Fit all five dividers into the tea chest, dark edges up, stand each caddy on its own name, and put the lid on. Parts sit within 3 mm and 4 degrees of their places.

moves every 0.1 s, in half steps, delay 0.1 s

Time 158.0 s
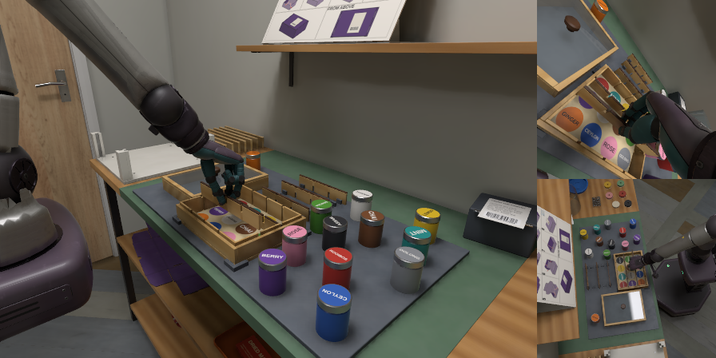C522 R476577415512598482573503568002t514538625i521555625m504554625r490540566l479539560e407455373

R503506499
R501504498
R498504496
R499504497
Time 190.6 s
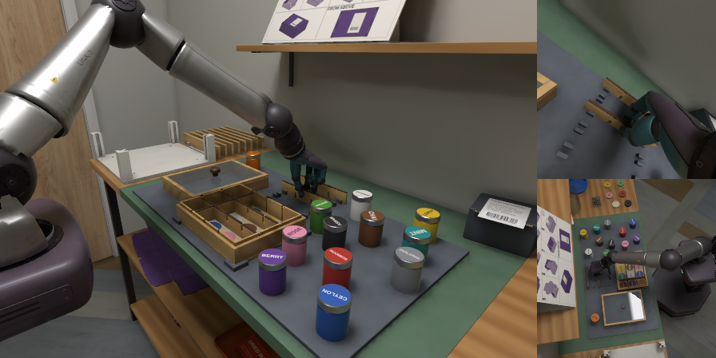C522 R523590451500600500577500564002t514539624i520555626m504556625r490540566l479539560e432489416

R498438499
R499424497
R498426499498500499500
R499438497
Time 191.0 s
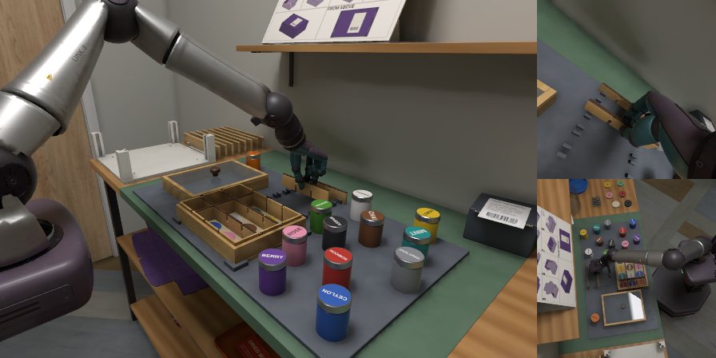C522 R523583452500600500577500564002t514539624i520556626m504555625r490540566l479539560e429486415

R499460497
hold
hold
hold
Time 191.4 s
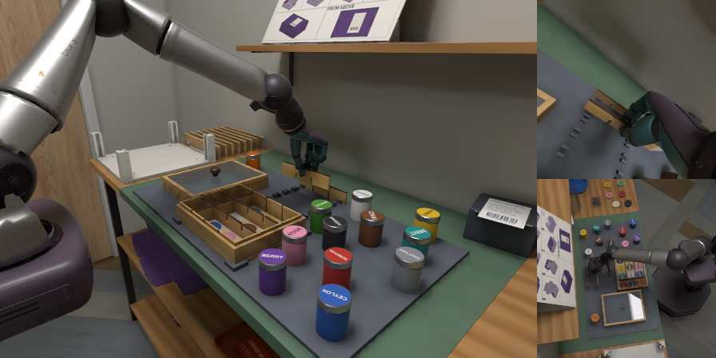C522 R523575451500600499577500564002t514539624i520556626m504555625r490540566l479539560e426484414

hold
R496488495503492499500
R490480489503482499500
R479472480503466499500
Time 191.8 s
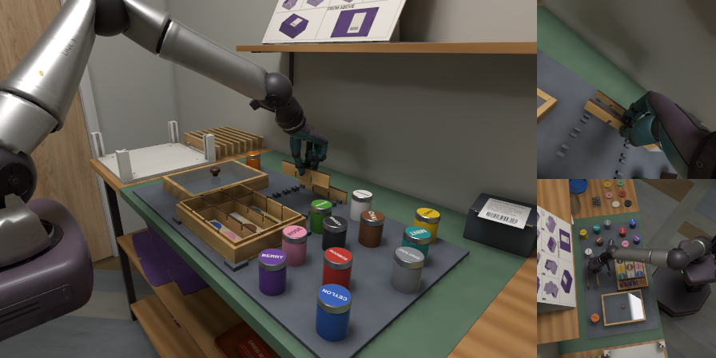C522 R522574452500600500576500566002t514539624i520556626m504555625r490540566l479539560e426483414

R468474468503454499500
R459478460504444500500
R454482457504438500500
R452488456506434501500
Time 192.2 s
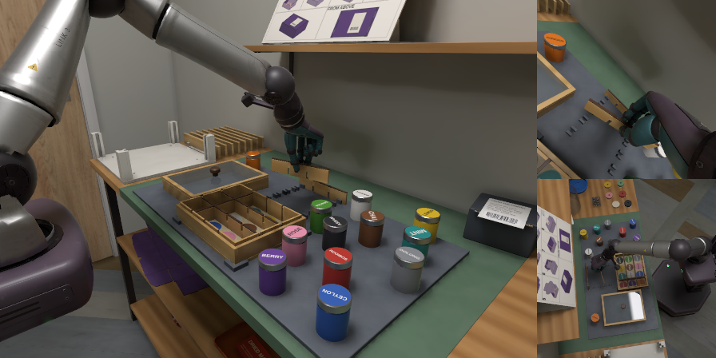C522 R517570447501600501557499582002t514539624i520556626m504555625r490540566l479539560e429476406

R452492456504432500500
R454494457506430501500
R454496457504430500500
R455498458506430501500
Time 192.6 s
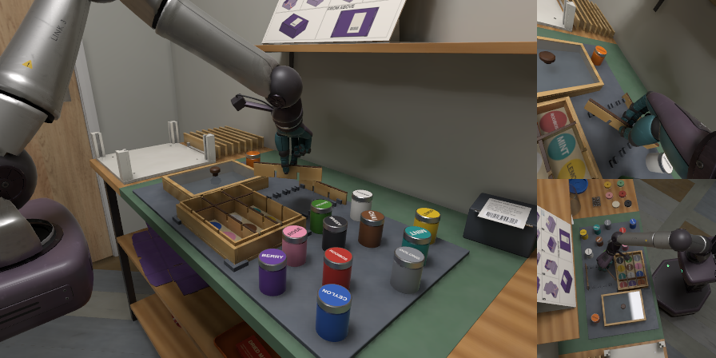C522 R510569441500600504523496597002t514539624i520556626m504555625r490540566l479539560e433472398

R455500458504430500500
R455500458504430500500
R454500457503430502500
R452498456503430502500
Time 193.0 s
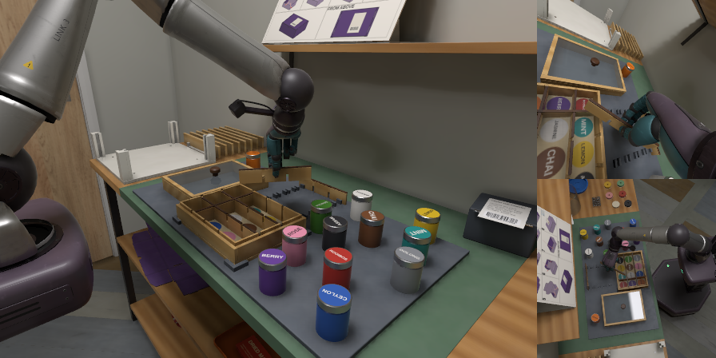C522 R503569435498600506485494599002t514539624i520556626m504555625r490540566l479539560e438471394

R449500452503432502500
R446500450503432502500
R443504448503434502500
R435512441503448502500
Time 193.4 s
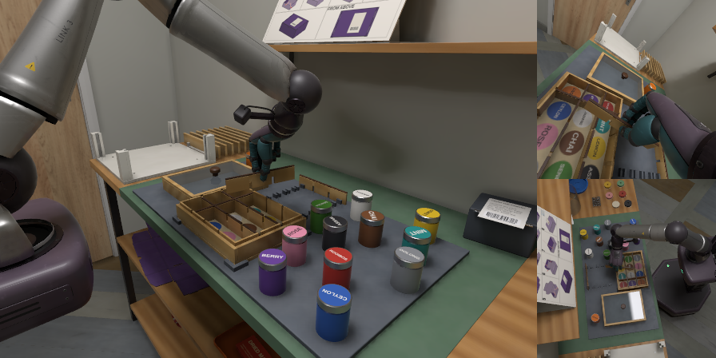C522 R494569427495600507449492586002t514539624i520556626m504555625r490540566l479539560e441471392

R432522439502466501500
R441530447
R458532465
R478526482499498502500
